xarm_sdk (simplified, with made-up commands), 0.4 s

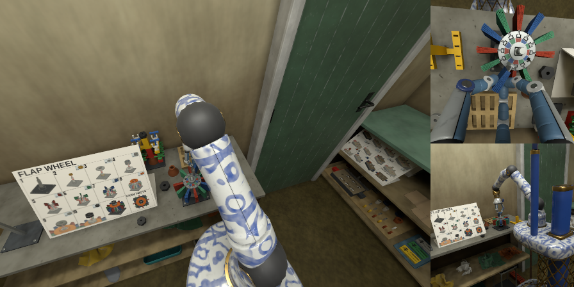R 493 77 135, -24 4 -97, 44 90 -7, 8, tips 0 -16 146, 7 7 144, -7 7 143. Base. Camera 18 127 747, 67 -21 -72, -30 -96 0
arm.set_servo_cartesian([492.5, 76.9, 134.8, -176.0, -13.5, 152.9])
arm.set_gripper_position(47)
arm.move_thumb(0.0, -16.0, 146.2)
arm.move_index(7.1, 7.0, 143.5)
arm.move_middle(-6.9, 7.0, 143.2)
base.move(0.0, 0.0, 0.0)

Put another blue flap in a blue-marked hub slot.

arm.set_servo_cartesian([492.5, 77.1, 125.7, -176.0, -13.5, 152.8])
arm.set_gripper_position(0)
arm.move_thumb(0.0, -6.9, 142.0)
arm.move_index(3.1, 2.0, 140.5)
arm.move_middle(-2.9, 2.0, 140.2)
